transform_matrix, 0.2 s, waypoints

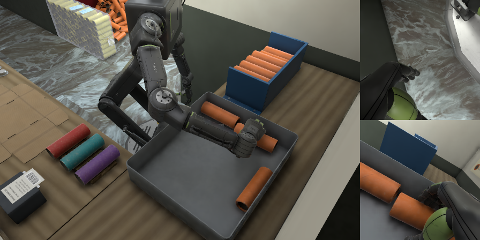R 473 -365 854, -5 41 -91, 37 86 37, 71, tips 16 4 125, 21 90 125, 4 90 125, -13 90 121, -28 91 108. L 37 343 355, -68 15 -72, -74 -9 67, 96, tips 15 12 123, 21 -106 124, 4 -106 125, -13 -107 122, -28 -104 102. Base. Camera 397 -1139 1685, -17 68 -71, 97 23 -1
right matrix: -0.930 0.365 -0.047 0.473 0.316 0.856 0.410 -0.365 0.190 0.366 -0.911 0.854; gripper: 0.071; thumb: 0.016 0.004 0.125; index: 0.021 0.090 0.125; middle: 0.004 0.090 0.125; ring: -0.013 0.090 0.121; little: -0.028 0.091 0.108
left matrix: -0.033 -0.735 -0.677 0.037 -0.984 -0.094 0.149 0.343 -0.173 0.672 -0.721 0.355; gripper: 0.096; thumb: 0.015 0.012 0.123; index: 0.021 -0.106 0.124; middle: 0.004 -0.106 0.125; ring: -0.013 -0.107 0.122; little: -0.028 -0.104 0.102
base: 0.000 0.000 0.000

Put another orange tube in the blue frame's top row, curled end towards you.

right matrix: -0.929 0.367 -0.051 0.477 0.316 0.857 0.407 -0.357 0.193 0.362 -0.912 0.859; gripper: 0.070; thumb: 0.015 0.004 0.125; index: 0.022 0.089 0.125; middle: 0.004 0.088 0.125; little: -0.028 0.092 0.108
left matrix: -0.033 -0.734 -0.678 0.037 -0.985 -0.092 0.148 0.343 -0.171 0.672 -0.720 0.355
